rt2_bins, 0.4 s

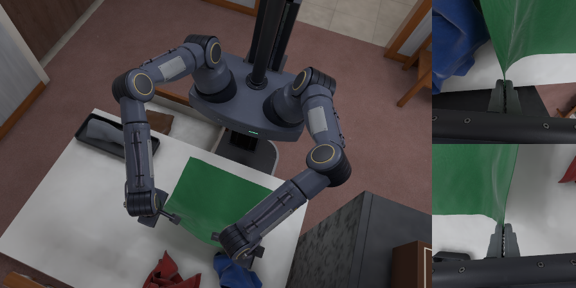R 581 -138 918, -21 1 -98, 98 0 -21, 2. L 584 202 919, -19 35 -92, -98 0 21, 2. Base. Camera 800 98 1940, -45 -13 -88, -36 93 5

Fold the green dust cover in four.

0 100 128 133 128 105 126 255 101 127 132 127 104 128 254 128 128 128
